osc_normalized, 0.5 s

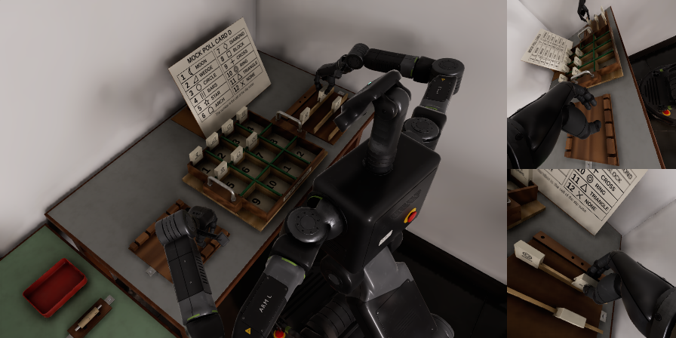R 528 -433 79, 0 0 -100, 98 20 0, 10, tips 15 33 124, 24 58 126, 6 59 125, -10 41 57, -22 41 52. L 256 346 165, 0 0 -100, -54 84 0, 30, tips 15 -25 124, 24 -70 125, 7 -69 125, -10 -41 66, -22 -39 60. Base. Camera -261 634 1150, 48 -42 -77, -66 -75 1

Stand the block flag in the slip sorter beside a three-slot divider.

[-0.001, 0.283, 0.592, 0.001, -0.006, -0.001, 1.00, 0.000, 0.000, 0.000, 0.000, 0.000, 0.000, 0.000, 0.000, 0.000, -0.006, 0.011, -0.003, 0.000, 0.000, 0.000, 0.000, 0.000, 0.000, 0.000, 0.000, 0.000, 0.37, 0.000, 0.000, 0.000, 0.000, 0.000, 0.000, 0.000, 0.000, 0.000, 0.000, 0.000, 0.000, 0.000, 0.000, 0.000, 0.000, 0.000, 0.000]
